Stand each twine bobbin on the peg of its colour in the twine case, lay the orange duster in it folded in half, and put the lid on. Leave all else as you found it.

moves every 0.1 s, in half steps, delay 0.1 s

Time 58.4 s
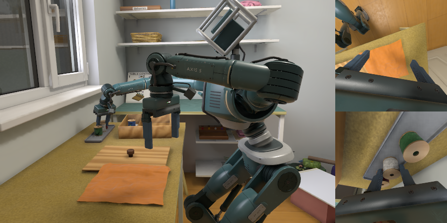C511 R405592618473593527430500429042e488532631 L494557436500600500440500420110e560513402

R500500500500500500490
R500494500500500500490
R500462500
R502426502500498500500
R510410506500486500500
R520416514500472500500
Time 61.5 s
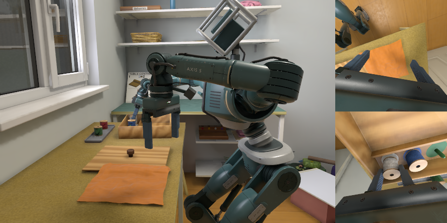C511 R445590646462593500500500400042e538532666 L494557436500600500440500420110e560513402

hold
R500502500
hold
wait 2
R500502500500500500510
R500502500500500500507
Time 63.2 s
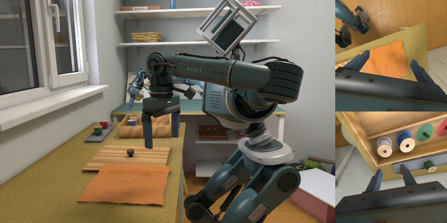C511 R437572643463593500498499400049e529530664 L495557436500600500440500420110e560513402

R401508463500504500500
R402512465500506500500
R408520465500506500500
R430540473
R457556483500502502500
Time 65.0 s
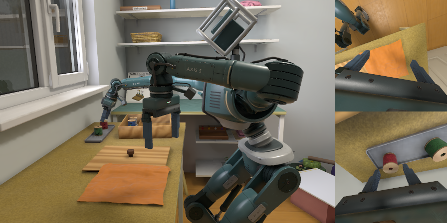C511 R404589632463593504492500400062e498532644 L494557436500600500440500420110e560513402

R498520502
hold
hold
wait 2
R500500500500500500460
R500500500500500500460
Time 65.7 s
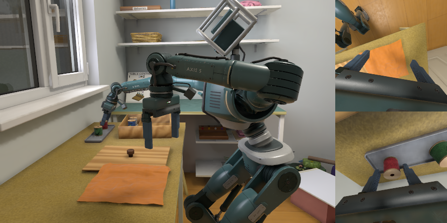C511 R404592632463593503492500400062e498532644 L494557436500600500440500420110e560513402

R500500500500500500460
R500500500500500500460
R500500500500500500460
R500500500500500500490
R500494500500500500490
R500464500500500500490
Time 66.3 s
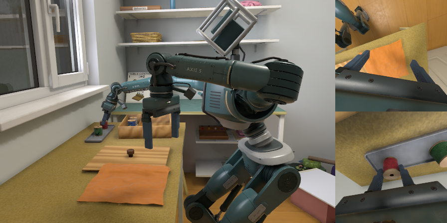C511 R404592632463593503492500400042e498532644 L494557436500600500440500420110e560513402

R502430498
R510408492
R522410481500498500500
R545438461500496500500
R567468442500496500500
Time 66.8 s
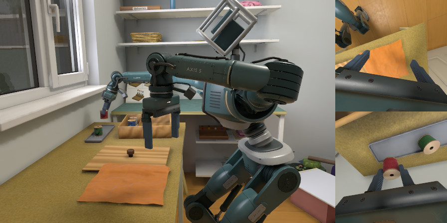C511 R406574630462593503492500400042e500526646 L494557436500600500440500420110e560513402

R577490433500496498500
R580500429500494498500
R580504429
R580502429500496500500
R580502429500496498500
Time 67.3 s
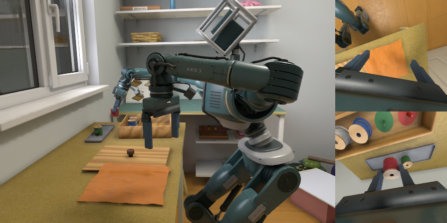C511 R429570610462593502497501400042e510525654 L494557436500600500440500420110e560513402

R577508431500496498500e510494506
R563524443498496498500
R546538459
R524530480
R507510494500498500500
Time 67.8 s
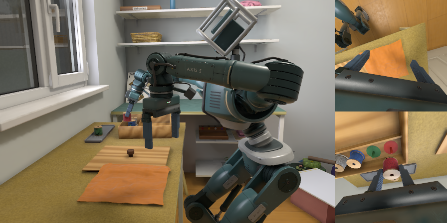C511 R444574596462593500500500400042e511525655 L494557436500600500440500420110e560513402

hold
R500500500500500500500
hold
R500504498
R499518496
R497534497
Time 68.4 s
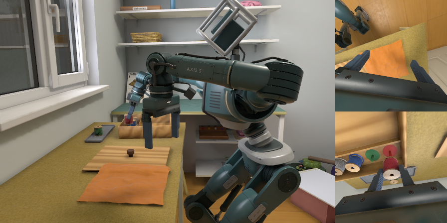C511 R445576595462593500500500400042e511526655 L494557436500600500440500420110e560513402

R497542497
R500546498
R500542500
R500532500
R500524500
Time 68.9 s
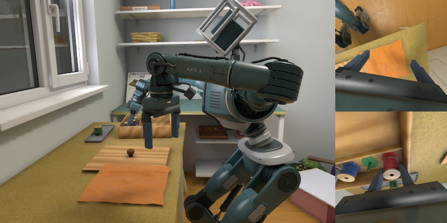C511 R445587595462593500500500400042e510529654 L494557436500600500440500420110e560513402

R500520500
R500512500
hold
hold
R500502500500500500510
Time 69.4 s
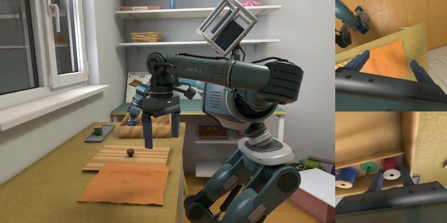C511 R445591595462593500500500400042e510530654 L494557436500600500440500420110e560513402

R500502500500500500507
hold
hold
R500480500
R500448500
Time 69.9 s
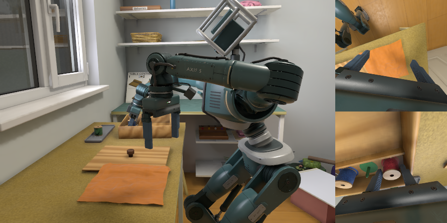C511 R445591595463593500500500400049e510530654 L494557436500600500440500420110e560513402

R492422502
R478414503e492470492
R454432504e480468482
R424464507e465480471
R404490511
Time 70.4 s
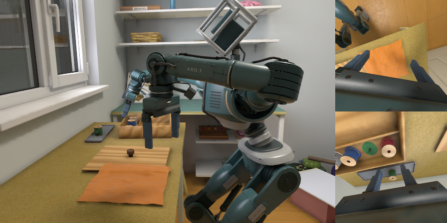C511 R438572595462593500500500400049e508524653 L494557436500600500440500420110e560513402

R398502511
R400508510
R402516510
R416530511
R444548506
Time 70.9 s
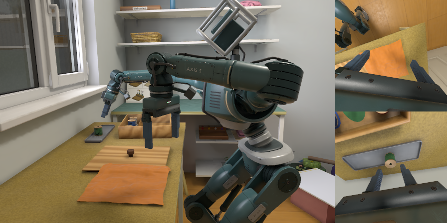C511 R411574598463593500500500400049e495524640 L494557436500600500440500420110e560513402

R470548503
R488526503
hold
hold
hold
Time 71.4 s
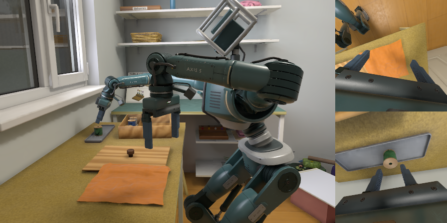C511 R405581599462593500500500400049e491528636 L494557436500600500440500420110e560513402

R498526500500500500513
R496548501
R496552499
R498538498
R500520500
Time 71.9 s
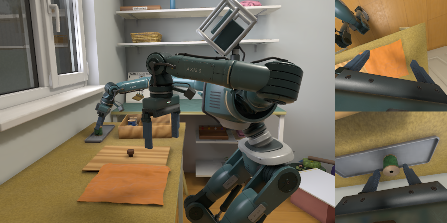C511 R404590599462593500500500400062e490531635 L494557436500600500440500420110e560513402

R500506500
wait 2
R500500500500500500460
R500500500500500500460
R500500500500500500460
R500500500500500500460
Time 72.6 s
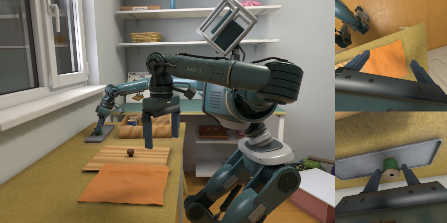C511 R404592599462593500500500400053e490532635 L494557436500600500440500420110e560513402

R500500500500500500460
R500500500500500500490
R500480500500500500490
R500446500500500500490
R507418503
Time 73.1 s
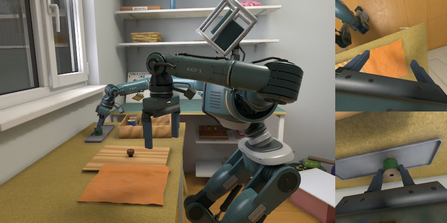C511 R404591599462593500500500400043e490531635 L494557436500600500440500420110e560513402

R517408504
R540422512e527464531
R571454523
R591480531
R597494531
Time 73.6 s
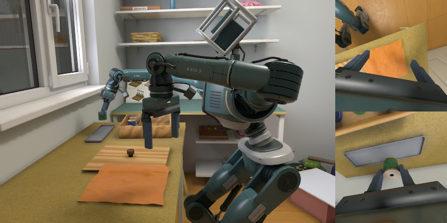C511 R413571602462593500500500400043e497523642 L494557436500600500440500420110e560513402

R599502529
R601504529
R588514527
R568534521
R542536513
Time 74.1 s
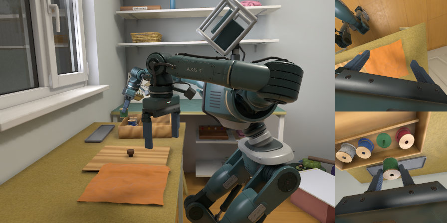C511 R440571610462592500500500400043e517526658 L494557436500600500440500420110e560513402

R517520504
hold
R500500500
hold
R500508500
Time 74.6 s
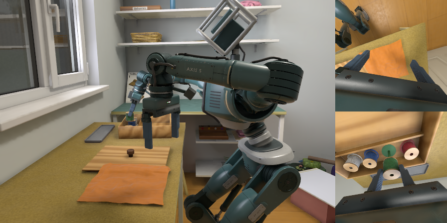C511 R445576612462593500500500400043e522528661 L494557436500600500440500420110e560513402

R500526500
R500542500
R500546500
R500542500
R500536502
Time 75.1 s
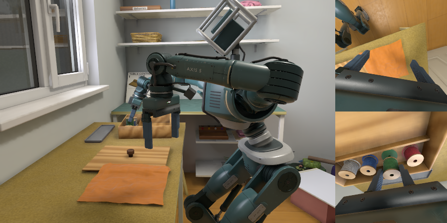C511 R445585612463593500500500400043e522530661 L494557436500600500440500420110e560513402

R500530500
R500524500
R500514500
R500506500
hold
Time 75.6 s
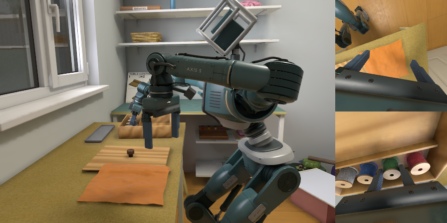C511 R445591612462593500500500400043e522532661 L494557436500600500440500420110e560513402

hold
R500502500500500500510 L500500500500500500460
R500502500500500500506 L500500500500500500460
L500500500500500500460
L500500500500500500460
L500500500500500500460
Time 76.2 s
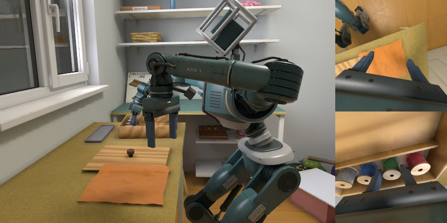C511 R445591612462593500500500400049e522532661 L494557436500600500440500420083e560513402

L500500500500500500467
hold
hold
hold
hold
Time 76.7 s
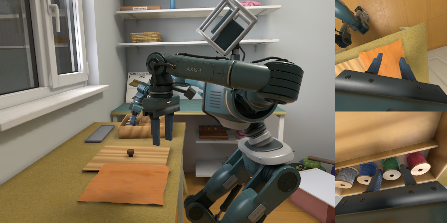C511 R445591612462593500500500400049e522532661 L494557436500600500440500420046e560513402

R500480500 L494504499500504500500
R500444500 L485510497502512502500
R504422489498506498500e495478495 L478514495502516502500
R507418468497514495500e479474490 L474514494502520502500
R510436442494522493500e455474475 L472516496504522501500
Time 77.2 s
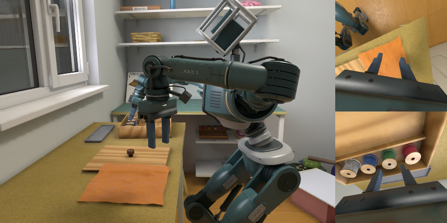C511 R446576609464593500495498400049e520528660 L490560435499600502431501428046e558513402

R515468421492530492500e443474466 L472518496505520503500
R518492406490534490500 L474516496505520503500e484508502
R517502404490534490500 L474516494504520501500e482512500
R515504404490534492500 L474516494502520502500
R517504402488534490500 L474516496503522503500
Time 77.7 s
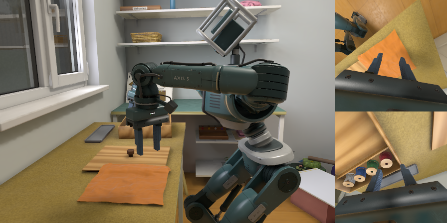C511 R449572587471596502468492406049e506523651 L483564434499600506419503441046e554514403

R517504404488534490500 L474516496505520503500
R517502404490534490500 L474516496504520501500
R517502402490534490500 L474516496504520501500
R516504400488534490500 L474516496505520503500
R517502402488534492500 L474518496503520503500
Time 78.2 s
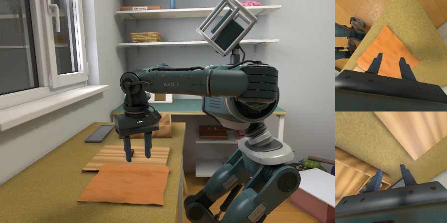C511 R454573559480598500439488422049e490520632 L476568432499599510409503459046e549514404

R517502402490534492500 L474518496503520503500
R517504404490534490500e470492421 L476518495504520501500
R517502402488534490500 L478520495504522501500
R517500402488534492500 L478520495502522502500e481498508
R517502402488534492500 L479522497505520503500
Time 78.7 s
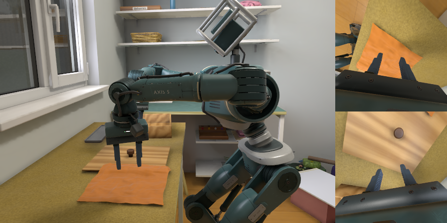C511 R459574529489599495414488450049e479519606 L469574431500599514402503480046e542515406

R516504400488534490500 L479522497505520503500
R516502400490534490500 L483524496504520501500
R515506402490534490500 L485526497502520502500
R515512402488534492500 L485526497503520503500
R515520402488534492500 L485526497505520503500
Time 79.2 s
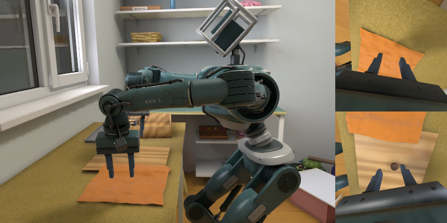C511 R463575505495599488403492479049e477521587 L465580430501598518400501497046e538517408

R515530404488534492500 L487528499504520501500
R513536413490532492500 L489528498502516502500
R511534422490530492500 L489524498500510502500
R510526444492522494500 L494518499
R504514474 L498508500500500500500
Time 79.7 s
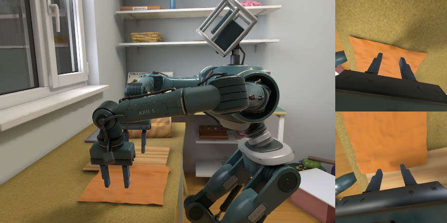C511 R467583481498598481400500510049e480527567 L461587430502598520401500512046e533520409

L500500500
hold
hold
hold
R499520506500498500497 L506520507500498500500
R500540508500496500500 L511540514500496500500e503506497
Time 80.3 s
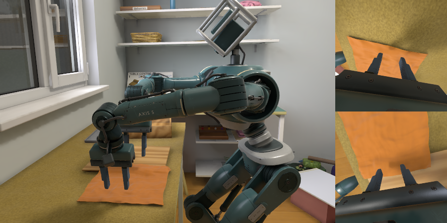C511 R467585479498598480401500511047e481529564 L461588430502598520401499511046e533521409

R500546508500494500500 L510544510500494500500
R501538504 L505536505
R500530502498498500500 L503530503500498500500
R500524500 L502526502
R500518500 L500520500
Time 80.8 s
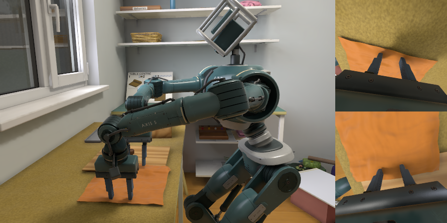C511 R467595481499598479400500508046e480534566 L463597432501598520400500508046e533524409

R500516500 L500520500
L502522500
R500512500502500500500
hold
hold
R500512498502500500490 L500520500502500500490
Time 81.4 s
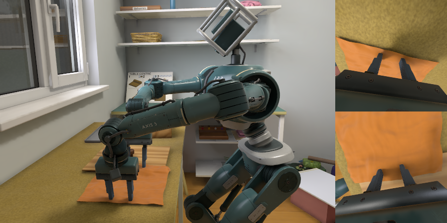C511 R467596481498598479400500508046e480535566 L463598432501598520400499508046e533524409

R498512498502500500490 L500516500502500500490
R498512500502500500490 L500516500502500500490
R498512500500500500490 L500516500500500498490
R498512500500500500490 L502516500500500498490
R498512500502500500490 L502516500500500500490
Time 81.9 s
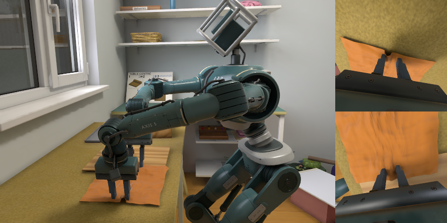C511 R467596481498598478400500508025e480535566 L463598432501598520400500508027e533524409

R498512500502500500490 L504516499502500500490
R498512500502500500492 L502516498502500498490
R498512500502500500492 L502516498500500498491
R498512500502500500495 L500516498500500500495
L500516498500500500495
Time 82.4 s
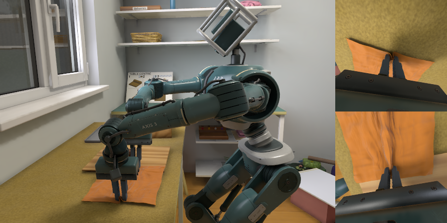C511 R467596481498598479400500508003e480535565 L463598432501598520400499507008e533524409

hold
hold
R500488500 L500488500
R500462500 L500456500e508480498
R500434498 L498422502e510466500
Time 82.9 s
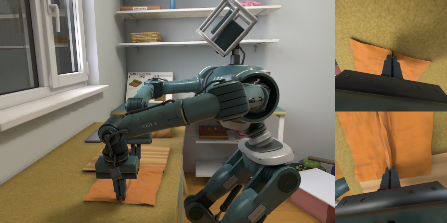C511 R467594481499598480400500508003e480534565 L463596432501598520400500508003e533524409

R502418500 L501408504
R500410500500498500500 L502404502502498500500
R497404503500496500500 L503402503502496500500
R499402515500494500500 L505400515500496500500e507466505
R502408528500494500500 L510406528500496498500e506460509
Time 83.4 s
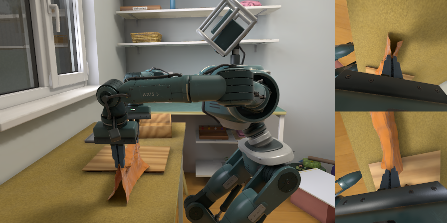C511 R467570481499598479400500506003e481523566 L464570433500598521400499506003e537516408

R507418550 L515418550500494498500
R511436567500496500500 L519436567500494500500
R515458583502494500500 L520456582500496500500
R517476593502494500500 L523476593500496500500e494476512
R518490596500494500500 L526490599502494500500e490478512
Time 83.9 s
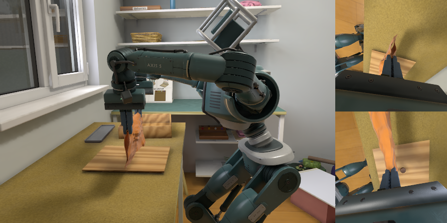C511 R470552498500598479400500501003e479513580 L469552450500598520400500501003e538507410

R518500598 L528498598502494500500e489482513
R518506598502496498500 L526502599502496500500e480478521
R518504598502494498500 L526504599500496500500
R519504600502494500500 L527504601500494500500
R518506598502494500500 L527502601502494500500
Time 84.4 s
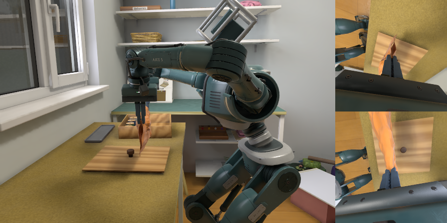C511 R475552525501598479400500496003e480515606 L477552477499598520400500496003e533501415

R518504598500494498500 L526502599502496500500e466472540
R518504598500494500500 L526502599502496500500e466466549
R518504598502496500500 L527502601500494500500e465468553
R518502596502496498500e554512584 L526502599e464470559
R518504598502494500500e562512584 L526502599502496500500e464470566
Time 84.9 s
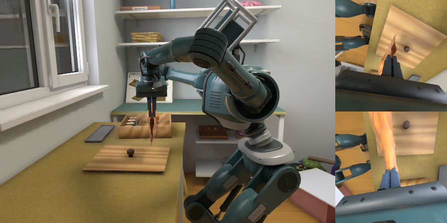C511 R480553552502598479400500492003e490520632 L484553505498598520400500491003e524493428

R520504596500494500500 L527502601502494502500e466472569
R520502596500494500500 L527502601e470474574
R518502598502496500500 L526502599500496500500e471476582
R518502596502496498500 L526502599502494500500e476476585
R518504596502494498500 L528502598502494500500e481480588
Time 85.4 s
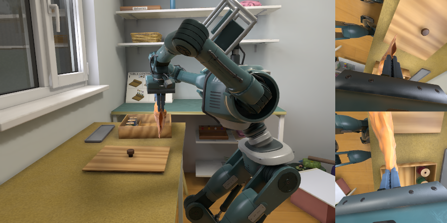C511 R485553579502598479401500487003e510524653 L491553532497598520401500486003e515485448

R517504593500494500500 L528502596500496500500e485486587
R517502593500496500500 L525502595500496500500e489488589
R517502593502496500500 L525502595502494500500e495490589
R517502593502494500500 L525502595e500496590
R515502585 L524502587502496500500
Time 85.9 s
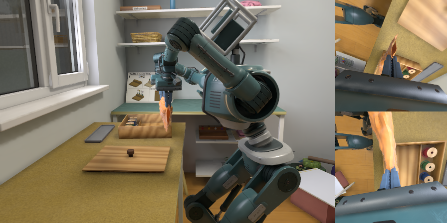C511 R490554605504598479402500482003e534529665 L499554558496598520402500481003e511481474

R514502573500496500500 L521502575
R511502557500496500500 L515502558500496502500
R508502543 L512500544
R504500526502498500500 L508500525
R502500508
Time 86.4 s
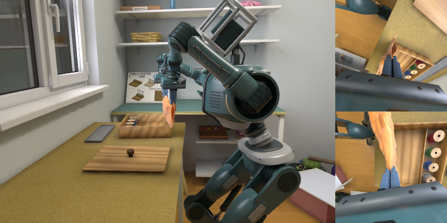C511 R494555622504598479402500479003e550531668 L504555575495598520402500479003e512482492

hold
hold
L500500500
hold
B500499494
